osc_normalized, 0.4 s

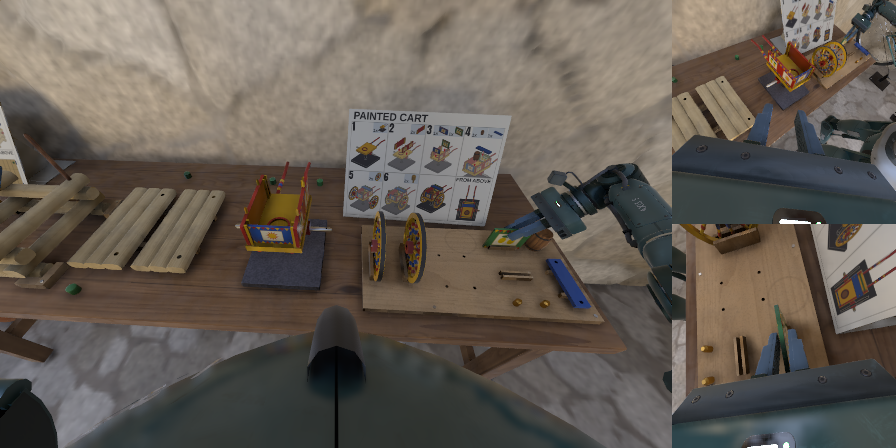R 513 -440 64, 3 64 -77, 100 -6 -1, 13. L 324 384 371, 49 -59 -64, -77 -64 -1, 32. Base. Head 0 48. Camera 108 0 543, 67 0 -74, 0 -100 0

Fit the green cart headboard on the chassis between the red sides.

[0.000, 0.000, 0.000, 0.000, -0.005, -0.002, 1.00, 0.000, 0.000, 0.000, 0.000, 0.000, 0.000, 0.42, 0.000, 0.000, 0.000, 0.000, 0.000]
